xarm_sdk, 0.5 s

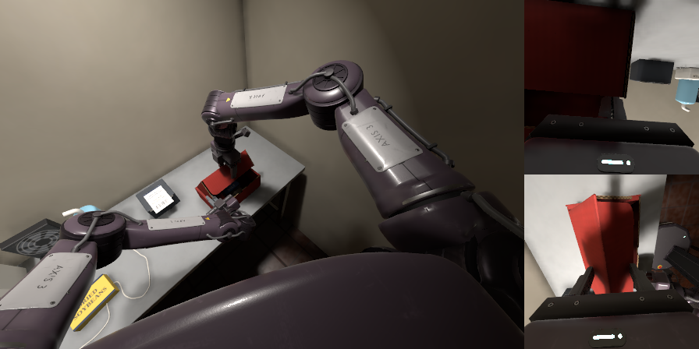R 579 -25 175, 0 10 -99, -89 -46 -5, 66. L 519 67 102, 85 46 -26, -48 88 -1, 2. Base. Camera 127 -22 738, 56 -18 -81, -30 -95 0
right.set_servo_cartesian([579.4, -24.5, 175.5, -177.4, 5.2, -62.5])
right.set_gripper_position(506)
left.set_servo_cartesian([519.0, 67.4, 102.1, -178.2, 74.9, -149.7])
left.set_gripper_position(16)
base.move(0.0, 0.0, 0.0)

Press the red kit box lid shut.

right.set_servo_cartesian([581.1, -23.4, 176.0, -177.3, 5.3, -62.5])
right.set_gripper_position(450)
left.set_servo_cartesian([518.1, 66.6, 101.9, -176.4, 75.1, -148.4])
left.set_gripper_position(2)
base.move(-0.2, -0.1, 0.0)
